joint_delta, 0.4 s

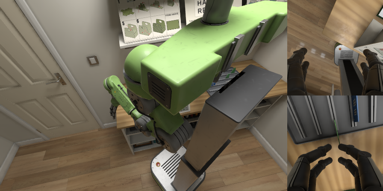R joints 57 16 20 60 141 118 -59, 342 -603 92, 1 0 -100, -78 62 0, 14, tips 19 -15 146, 18 15 147, -18 14 147, -18 -15 146. L joints 4 -43 84 69 56 -142 142, 404 218 219, 0 0 -100, 0 -100 0, 126, tips 18 74 147, 18 -74 147, -18 -74 147, -18 74 147. Torso joints 840. Base. Camera -165 368 932, 59 -36 -73, -60 -79 -10

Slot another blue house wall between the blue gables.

R599463507535492510288499t500500500i500500500m500500500r500500500 L500502498499499501499500 T501 B500500500
